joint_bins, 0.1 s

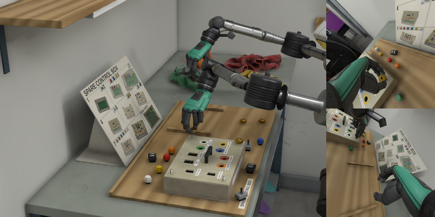R joints 108 39 -76 62 106 -76 -34, 662 -198 185, 0 -1 -100, 54 84 0, 37, tips 15 21 124, 23 72 125, 6 73 125, -10 40 66, -21 39 60. L joints 119 20 -105 78 77 -106 123, 604 130 111, -1 0 -100, -35 -94 1, 18, tips 15 -29 124, 24 -60 125, 6 -63 125, -10 -42 56, -22 -42 51. Torso joints 169. Base. Camera 162 1782 898, 29 -88 -38, -95 -31 -2

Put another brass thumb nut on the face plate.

128 128 128 128 128 128 128 98 128 128 128 128 128 128 128 128 128 128 128 128 128 128 128 127 128 128 129 128 128 129 7 128 128 128 128 128 128 128 128 128 128 128 128 128 128 128 128 128 128 128
